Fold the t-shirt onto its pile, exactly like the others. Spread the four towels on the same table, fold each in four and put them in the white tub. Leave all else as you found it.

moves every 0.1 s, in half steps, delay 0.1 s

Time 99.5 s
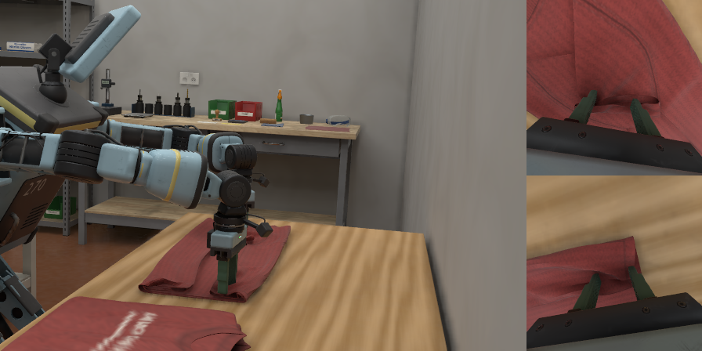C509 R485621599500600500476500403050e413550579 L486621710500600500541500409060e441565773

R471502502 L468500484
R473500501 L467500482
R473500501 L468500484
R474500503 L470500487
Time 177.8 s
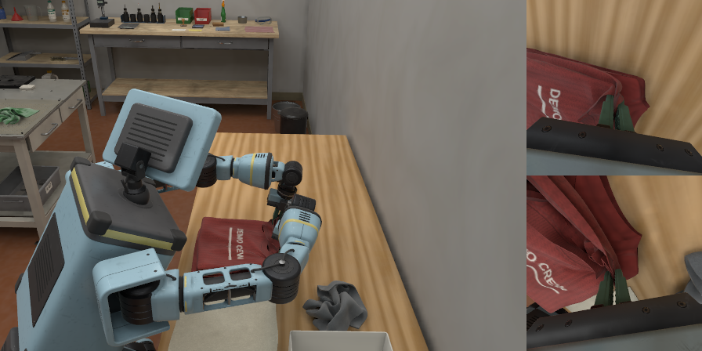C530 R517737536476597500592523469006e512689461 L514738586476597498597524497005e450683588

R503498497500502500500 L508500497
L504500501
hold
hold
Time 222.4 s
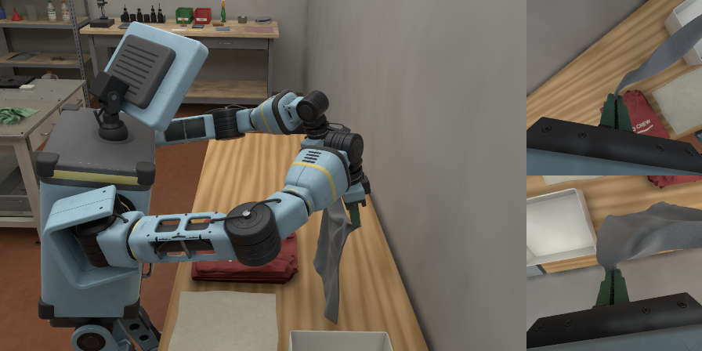C530 R558658480526597501495500600003e495626424 L548659539526597501429520432002e473635577

hold
hold
hold
hold
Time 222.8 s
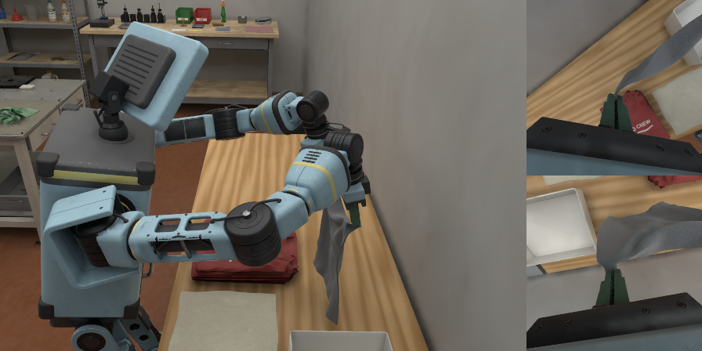C530 R558658480526597501495500600003e495626424 L548659539526597501429520432002e473635577

hold
hold
hold
hold
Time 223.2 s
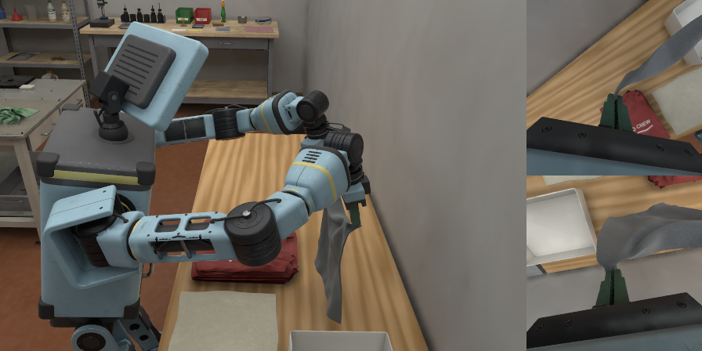C530 R558658480526597501495500600003e495626424 L548659539526597501429520432002e473635577

hold
hold
hold
R490486501 L490486501501500502500
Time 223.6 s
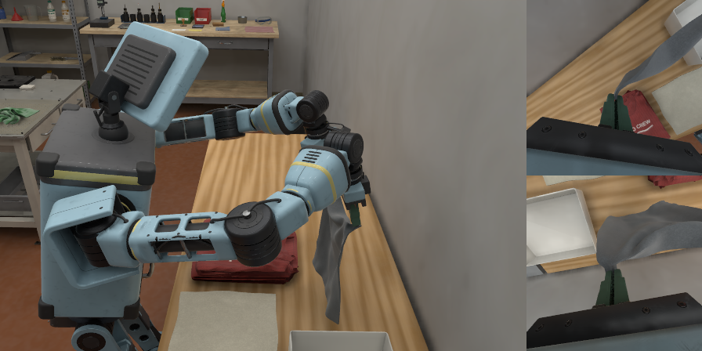C530 R558658480526597501495500600003e495626424 L548659539526597501429520432002e473635577

R479470501501500502500 L480472503503500503500
R469456502503500503500 L467460503503500503500
R463452502504500505500 L459458504503498503500e493468522
R456462502502498506500 L453466506504498505500e490466533
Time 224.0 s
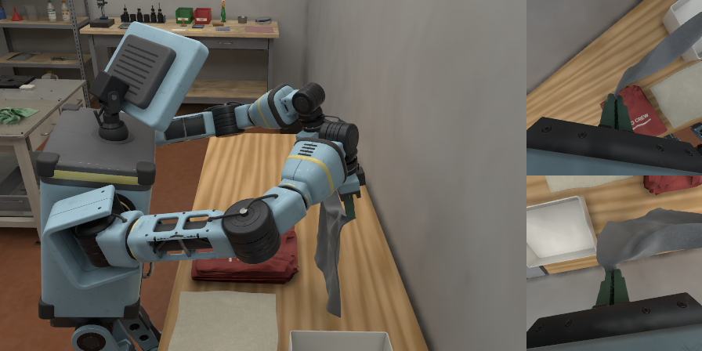C530 R553651480524597503495498600003e494624423 L542652540524597502429519432002e473633578

R449476505502498506500 L449478507502498506500e490474537
R446492504500500506500 L446492504500500506500e487482541
R446492504500498506500 L442494503499500509500e482476544
R443498505498498507500e489484481 L439500506499498509500e480476545
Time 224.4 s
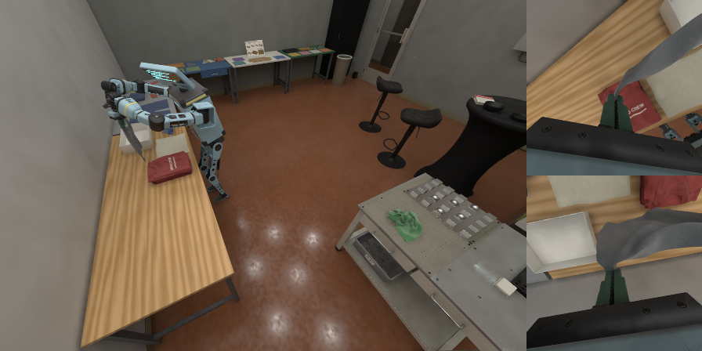C546 R206688599483598488548497412003e224663676 L242689550483598487535518592002e317669535

R556502520505498494500e503480523 L558504521505498493500e540476468
R558494521505498494500e504484521 L558498521505498494500e543468473
R560502523505498493500e504486517 L560502523507498493500e543468475
R560500521505498493500e506478519 L562500523507500493500e545464477
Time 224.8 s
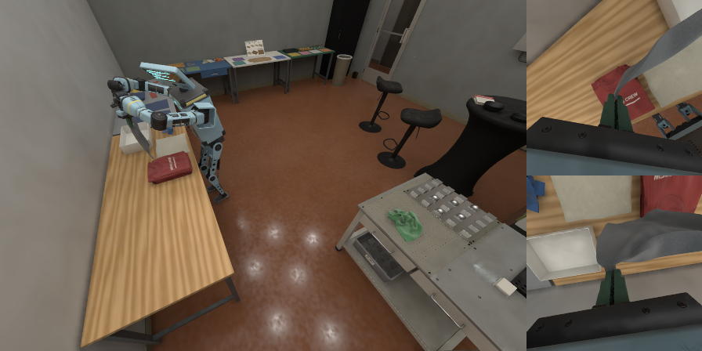C546 R219688603487599491550499413003e225660681 L255690554488599490534513593002e325663528

R562498521505498493500e504480515 L564500521505500494500e547464479
R566500522505498494500 L566500522505498494500e544472481
R568498522505498494500 L568498524505498494500e546472483
R568498524505500494500 L570500524507498493500e544476485
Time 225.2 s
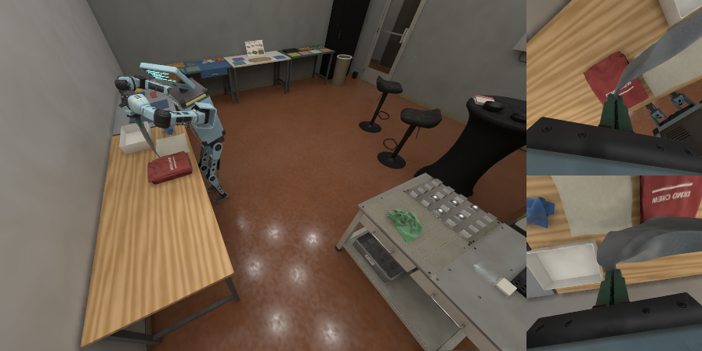C546 R233688608491599494551499414003e226656684 L269689559492599493533509594002e336656523

R570500524505500493500 L570502524507498493500
R572498522505498493500 L572498524505498494500
R574500522505498493500 L574500524505498494500
R570498522505498494500 L568500522505500494500
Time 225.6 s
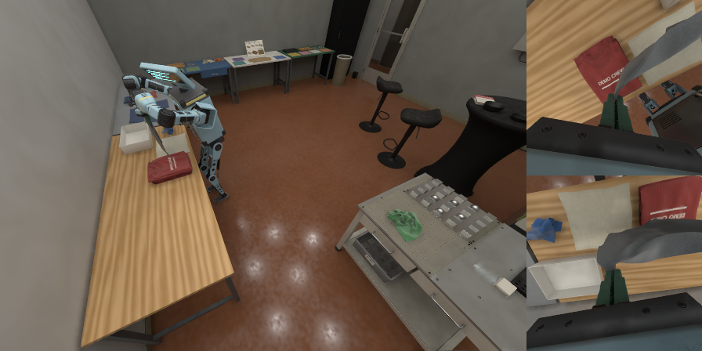C546 R249688613496600497551500414003e226654685 L285690564496600497532505595002e345652519

R564498519505498494500 L562500519505500494500
R551500514 L549500516505498494500
R535500510 L535500512
R517500506 L517500506
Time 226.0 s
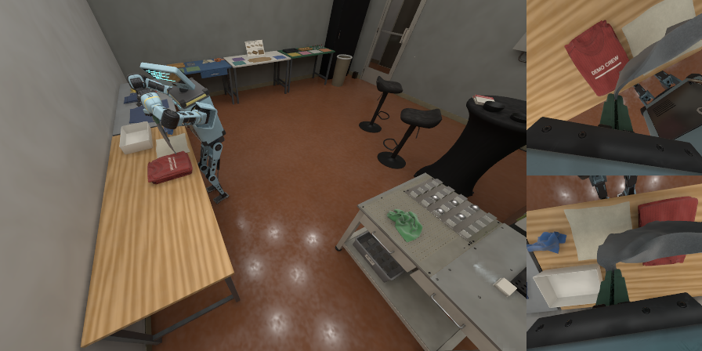C546 R262688617499600499552500415003e227652684 L298690568500600500531501595002e351653516

R506500503502500498500
hold
hold
hold
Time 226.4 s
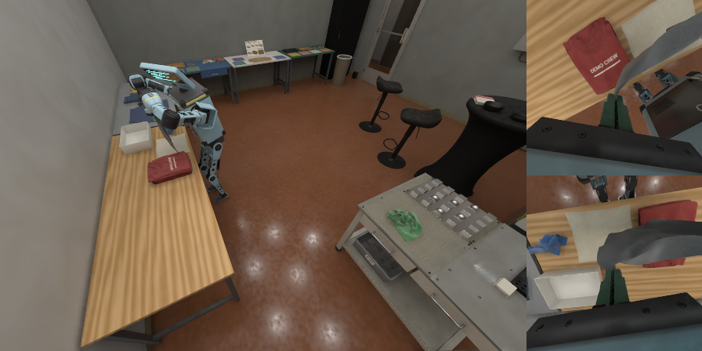C546 R263688618499600500552501415003e228652683 L299690568500600500531500595002e353653515

hold
hold
B500501500
B500503500
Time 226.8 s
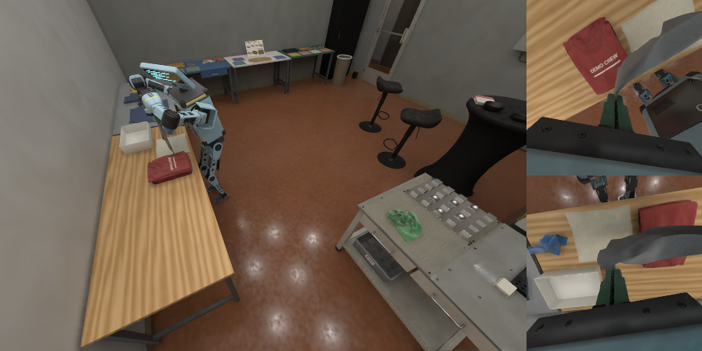C546 R263688618499600500552501415003e228652683 L299690568500600500531500595002e353653515

B499505500
B499506499
B500507499
B500509499
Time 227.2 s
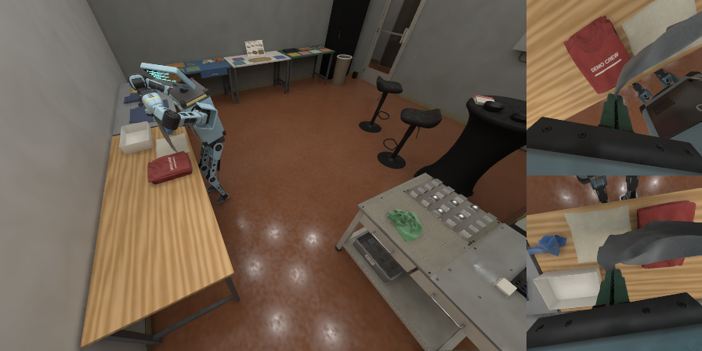C546 R265688616499600500552501414003e229652682 L301690567500600500532500595002e354653514

L500500500 B499510499
B499512499
L502498500 B499513498
B499515498
